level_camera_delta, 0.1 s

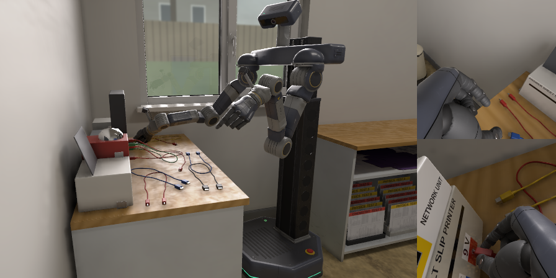R -423 378 1508, -81 56 -18, -8 20 98, 0, tips 15 40 123, 15 61 126, 7 45 63, -10 43 56, -22 42 51. L 40 179 955, -72 68 14, 20 1 98, 19, tips 15 -23 124, 15 -71 125, 6 -43 74, -10 -40 66, -22 -39 59. Base. Camera 1175, 0 23 97, 100 0 0

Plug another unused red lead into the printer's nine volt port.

R490498493500501501500t506535480i509461478m500500500r500500499l501499501 L498501500500500500501t500500500i500500500m500500500r500500500l501499499 B500500500
